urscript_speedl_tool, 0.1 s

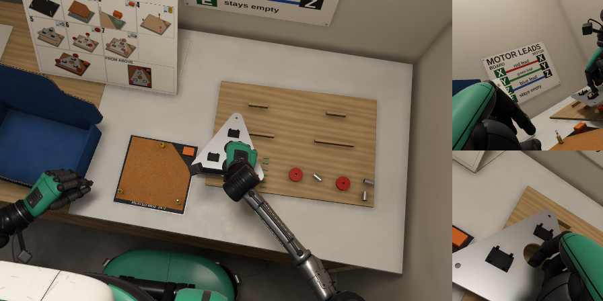R 4 1073 303, -15 99 -5, 17 7 98, 35, tips 15 11 124, 15 78 125, 6 45 63, -11 43 56, -22 42 51. L -344 1013 233, 68 65 36, -41 73 -55, 0, tips 15 -36 125, 16 -57 125, 6 -44 74, -10 -40 66, -22 -39 60. Base. Camera 1146, 0 95 31, 100 0 0

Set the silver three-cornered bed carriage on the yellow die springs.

speedl(in_tool([0.187, -0.087, 0.038, 0.00, 0.00, 0.00]), a=5) # right
rq_move(201) # right
set_thumb([0.000, 0.000, 0.000]) # right
set_index([0.000, 0.000, 0.000]) # right
set_middle([0.000, 0.000, 0.000]) # right
set_ring([0.000, 0.000, 0.000]) # right
set_little([0.000, 0.000, 0.000]) # right
speedl(in_tool([0.000, 0.000, 0.000, 0.00, 0.00, 0.00]), a=5) # left
rq_move(255) # left
set_thumb([0.000, 0.000, 0.000]) # left
set_index([0.000, 0.000, 0.000]) # left
set_middle([0.000, 0.000, 0.000]) # left
set_ring([0.000, 0.000, 0.000]) # left
set_little([0.000, 0.000, 0.000]) # left
set_base([0.000, 0.000, 0.00])
